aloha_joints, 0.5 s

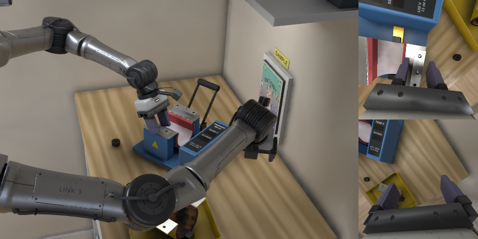R joints 70 11 -52 55 -111 79 -33, 715 -56 235, 20 44 -88, 91 -41 0, 94. L joints 66 55 -81 103 -104 59 -6, 540 249 135, 24 -32 -92, -80 -60 0, 40. Torso joints 523. Camera 275 -979 1003, 21 80 -56, 97 -25 2
[1.149, 0.959, -1.420, 1.798, -1.808, 1.024, -0.097, 0.43, 1.219, 0.194, -0.913, 0.952, -1.932, 1.381, -0.577, 1.00, 0.523]

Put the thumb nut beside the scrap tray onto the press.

[1.234, 0.932, -1.441, 1.918, -1.823, 1.185, 0.201, 0.43, 1.219, 0.195, -0.913, 0.953, -1.932, 1.381, -0.577, 1.00, 0.523]
